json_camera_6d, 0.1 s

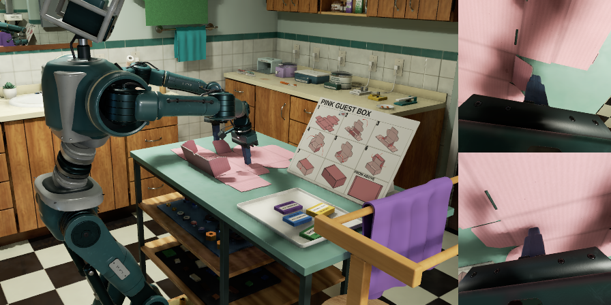R 71 32 1861, 15 90 41, -53 -27 80, 0. L -51 -53 2018, 6 98 21, -54 -15 83, 0. Base. Camera 641, 0 -95 -32
{"right": {"position": [0.071, 0.032, 1.861], "rotation": [-0.831, 0.340, -0.439, -0.534, -0.270, 0.801], "gripper": 0.000}, "left": {"position": [-0.051, -0.053, 2.018], "rotation": [-0.837, 0.161, -0.523, -0.545, -0.147, 0.826], "gripper": 0.000}, "base": [0.000, 0.000, 0.000]}

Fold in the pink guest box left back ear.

{"right": {"position": [0.070, 0.038, 1.864], "rotation": [-0.832, 0.336, -0.441, -0.535, -0.276, 0.799], "gripper": 0.000}, "left": {"position": [-0.042, -0.056, 2.003], "rotation": [-0.840, 0.160, -0.519, -0.526, -0.002, 0.850], "gripper": 0.000}, "base": [0.000, 0.000, 0.000]}
